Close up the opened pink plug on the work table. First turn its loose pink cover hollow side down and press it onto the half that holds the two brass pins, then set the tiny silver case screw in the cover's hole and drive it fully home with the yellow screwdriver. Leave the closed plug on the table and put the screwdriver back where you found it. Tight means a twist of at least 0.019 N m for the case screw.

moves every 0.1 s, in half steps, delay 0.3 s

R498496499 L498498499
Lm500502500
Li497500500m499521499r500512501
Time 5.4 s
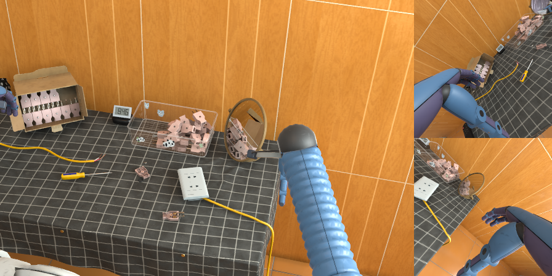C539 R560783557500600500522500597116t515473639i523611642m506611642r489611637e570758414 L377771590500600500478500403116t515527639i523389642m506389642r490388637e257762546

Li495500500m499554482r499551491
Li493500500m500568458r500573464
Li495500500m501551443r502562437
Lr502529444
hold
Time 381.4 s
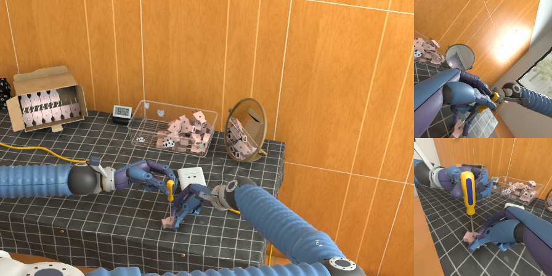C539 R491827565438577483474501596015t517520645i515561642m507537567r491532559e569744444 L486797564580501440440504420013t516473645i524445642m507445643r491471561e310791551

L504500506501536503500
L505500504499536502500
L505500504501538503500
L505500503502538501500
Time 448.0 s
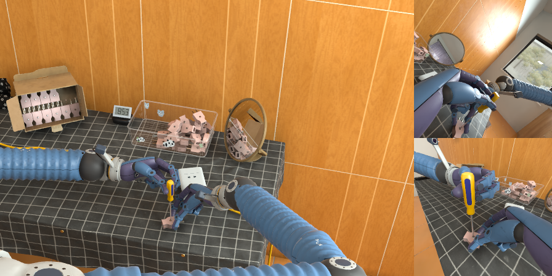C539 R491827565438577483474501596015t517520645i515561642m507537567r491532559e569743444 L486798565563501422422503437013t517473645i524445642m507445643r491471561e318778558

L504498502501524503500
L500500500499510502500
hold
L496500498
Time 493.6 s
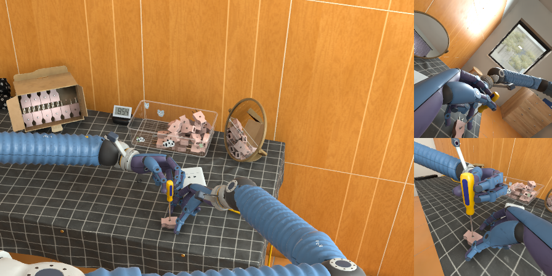C539 R491827565438577483474500596037t515504644i515578642m506535580r491531570e570744444 L487798565539502408408503461013t517473645i524445642m507445642r491471561e334769562

L496496498
L496490498
L498486499
L498484499500496500500
L493488497500476500500
L486494491498452499500
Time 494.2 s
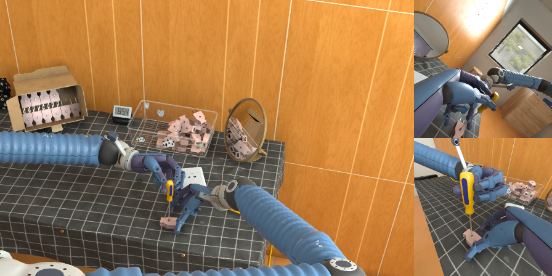C539 R491827565438577483474500596037t515504644i515578642m506535580r491531570e570744444 L487797565539502408408503461013t517473645i524445642m507445642r491471561e333768563

L484496488499434497500
L483498483501426498500
L486498482500430500500
L490498484498438499500
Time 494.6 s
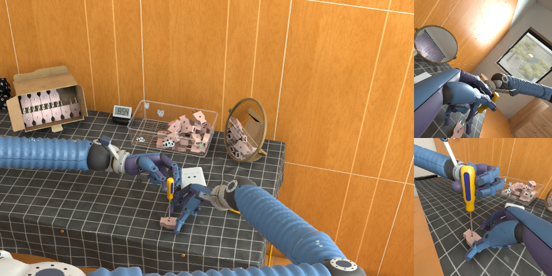C539 R491827565438577483474500596037t515504644i515578642m506535580r491531570e570744444 L486796565559502419419503441013t517473645i524445642m507446642r491471561e324771562

L493498486498440499500e495646392
L495500482498436499500e518644381
R499496497 L495494482499430497500e544646364
L497496479502426496500e576648343
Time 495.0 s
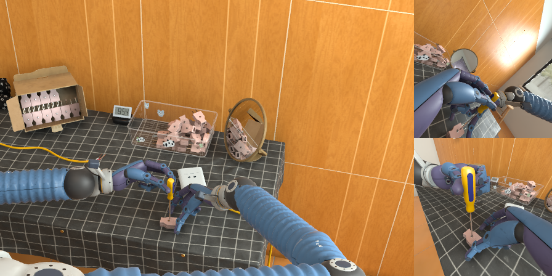C539 R491827565438577483474500596037t515504644i515578642m506535580r491531570e570744443 L486796564589502455455503411013t517473645i524445642m507446642r491471561e309796548

L499498479502420496500e606636331
L502496481499420497500e627610332
L504494482499428497500e631576354
R497496501 L505496485499442497500e608544392
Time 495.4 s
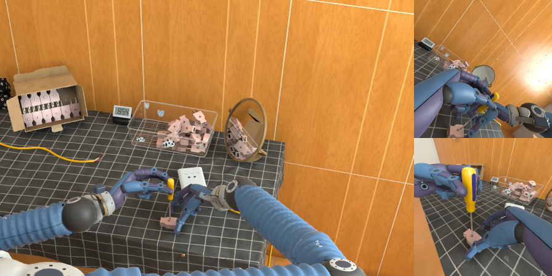C539 R491827565438577483474500596037t515504644i515578642m506535580r491531570e570744444 L486796563600502503503504400013t517473645i524445642m507446642r491471561e315824522

L502500492499468497500e564520439
L500500496501488498500e526506477
L498500499
L499500497
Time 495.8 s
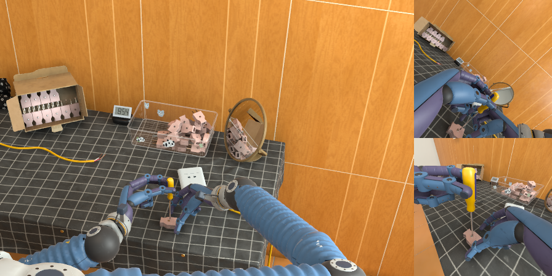C539 R491827565438577483473500596037t515504644i515578642m506535580r491531570e569744444 L486796563589502546546503411013t517473645i524445642m507446642r491471561e338840494

hold
L501498498
hold
hold
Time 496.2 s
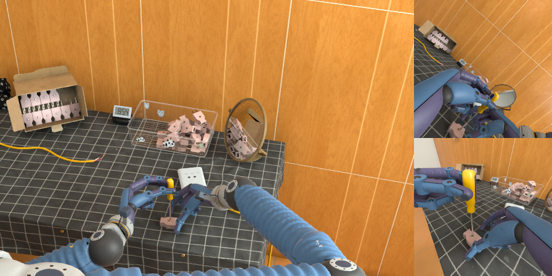C539 R491827565438577483474500596037t515504644i515578642m506535580r491531570e569744444 L486797563587501549549504413013t517473645i524445642m507446642r491471561e340841491

hold
L492494498
L489494499
L491496500
L496498498
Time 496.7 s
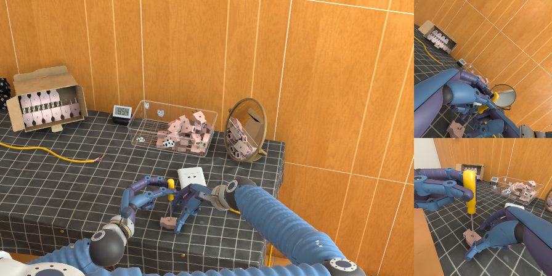C539 R491827565438577483474500596037t515504644i515578642m506535580r491531570e569744444 L486797563587501549549504413013t517473645i524445642m507446642r491471561e341841491

hold
hold
hold
hold
hold
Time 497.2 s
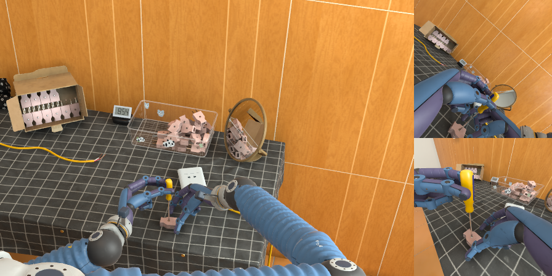C539 R491827565438577483474500596037t515504644i515578642m506535580r491531570e569744444 L485797563587501549549504413013t517473645i524445642m507446642r491471561e340841490

L497498501
hold
L498498499
L498498499
L498500499
L496502498
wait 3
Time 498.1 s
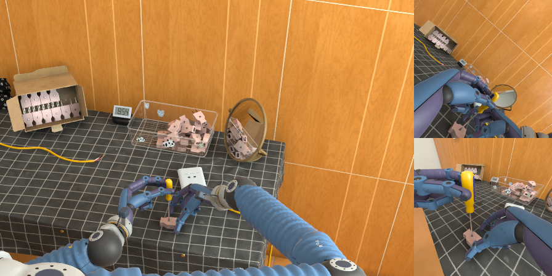C539 R491827565438577483474500596037t515504644i515578642m506535580r491531570e569744444 L485797563587501549549504413013t517473645i524445642m507446642r491471561e339841490

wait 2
L497500501500514500500
L496500505500526500500e455486545
L494498508498532499500
L495498506500532500500
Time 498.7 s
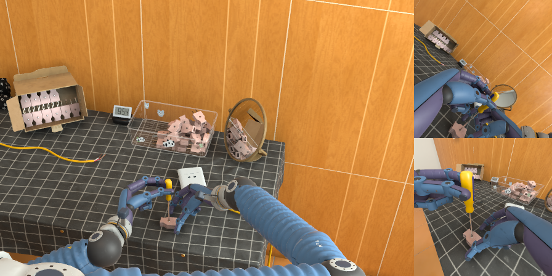C539 R491827565438577483474500596037t515504644i515578642m506535580r491531570e569744444 L485798563587501549549504413013t517473645i524445642m507446642r491471561e339842490

L496498505500532500500e444470562
L496498505500532500500
L496498505499522502500
hold
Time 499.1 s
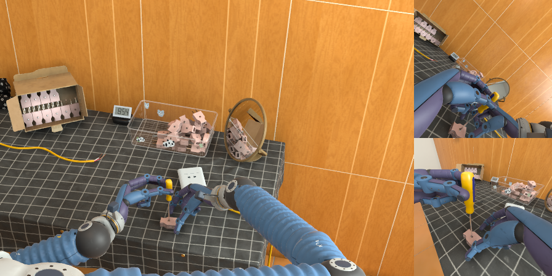C539 R491827565438577483474500596037t515504644i515578642m506535580r491531570e569744444 L485798563594501533533503406013t517473645i524445642m507446642r491471561e329838500

L497498496500502500500
hold
hold
hold
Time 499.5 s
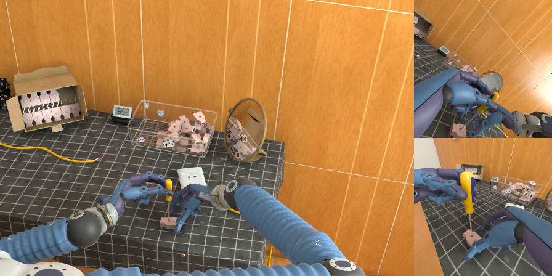C539 R491827565438577483474500596037t515504644i515578642m506535580r491531570e569744444 L485798563599501516516503401013t517473645i524445642m507446642r491471561e322833509

L498500504500512500500
L499502506500526500500
L497502507500532500500e464462554
L497500507499532502500e468464549
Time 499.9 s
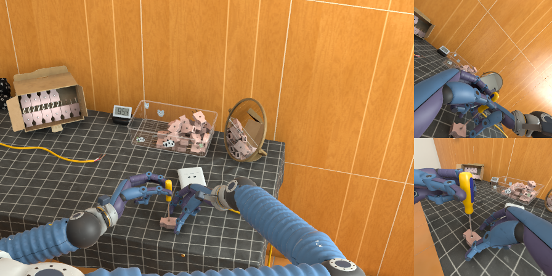C539 R491827565438577483474500596037t515504644i515578642m506535580r491531570e569744444 L484798563599501516516503401013t517473645i524445642m507445642r491471561e322834508

L497500507499532502500e469456556
L499500506500532500500e469444567
L498500508500532500500
L497500505499530502500
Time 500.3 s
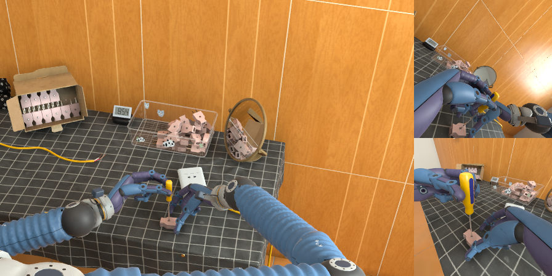C539 R491827565438577483474500596037t515504644i515578642m506535580r491531570e569744444 L485798563600501496496504400013t517473645i524445642m507445642r491471561e315827517

L496500505499520502500
hold
hold
hold
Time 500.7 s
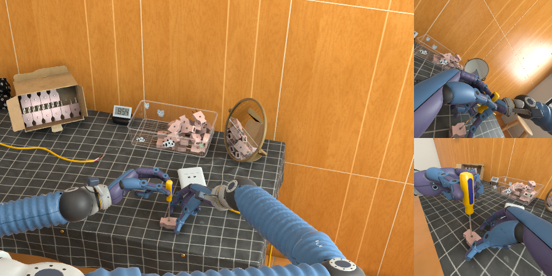C539 R491827565438577483474500596037t515504644i515578642m506535580r491531570e569744444 L485798564597501474474504403013t517473645i524445642m507445642r491471561e309815531

L500500500500514500500
L500500504500526500500
L500500509499530502500
L501500507499532502500
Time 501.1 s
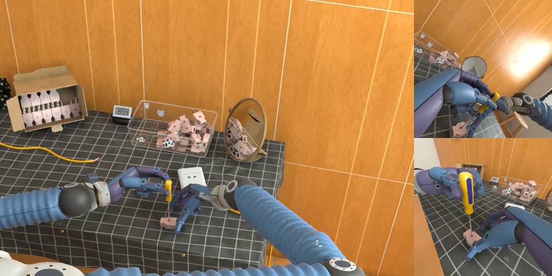C539 R491827565438577483474500596037t515504644i515578642m506535580r491531570e569744444 L485798564596501471471503404013t517473645i524445642m507445642r491471561e308813533

L501500507501532503500
L501500507502532501500
L501500507499532502500
L502500505499530502500
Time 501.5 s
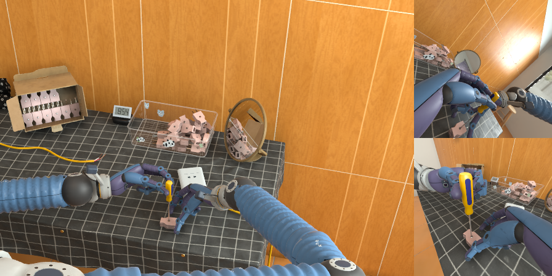C539 R491827565438577483474500596037t515504644i515578642m506535580r491531570e569744444 L485798564588501453453503412013t517473645i524445642m507445642r491471561e308800545

L498500504501520503500
hold
L496500498
L498500499500500500500
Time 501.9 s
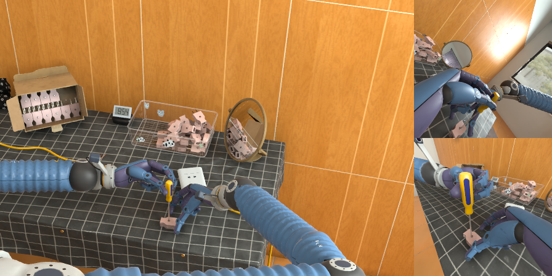C539 R491827565438577483474500596037t515504644i515578642m506535580r491531570e569744444 L485798565576501435435503424013t517473645i524445642m507445642r491471561e312785554

L498500499
hold
hold
L500500500500512500500
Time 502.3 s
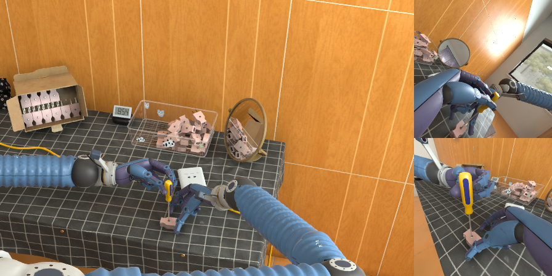C539 R491827565438577483474500596037t515504644i515578642m506535580r491531570e569744444 L485798565573501432432503427013t517473645i524445642m507445642r491471561e313783556

L504500502500526500500e540468519
L505500504501532503500
L505500504501532503500
L503500504500532500500
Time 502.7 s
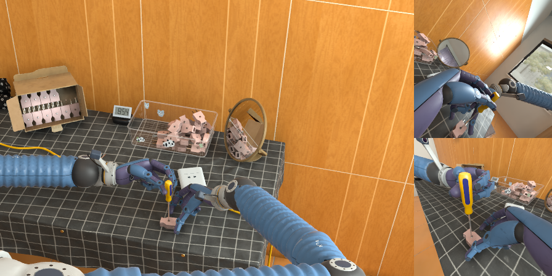C539 R491827565438577483474500596037t515504644i515578642m506535580r491531570e569744444 L485798565571501430430503429013t517473645i524445642m507445642r491471561e314782556

L504500502500532500500
L505500503502532501500
L505500503501530503500
L502500501501520503500
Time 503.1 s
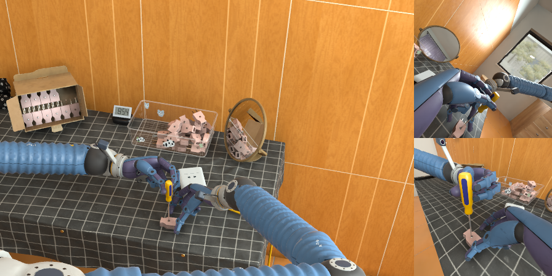C539 R491827565438577483474500596037t515504644i515578642m506535580r491531570e569744444 L485798565554501416416503446013t517473645i524445642m507445642r491471561e323774561

hold
hold
hold
hold
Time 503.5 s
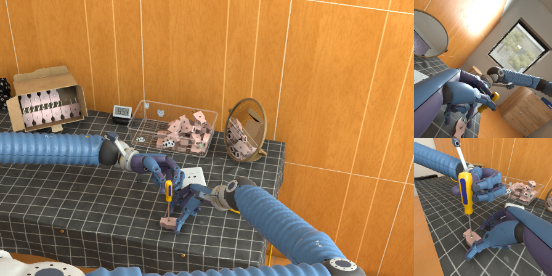C539 R491827565438577483474500596037t515504644i515578642m506535580r491531570e569744444 L486798565537501407407503463013t517473645i524445642m507445642r491471561e335769562

hold
L495500497500492500500
L493500497500484500500
L493500497500484500500
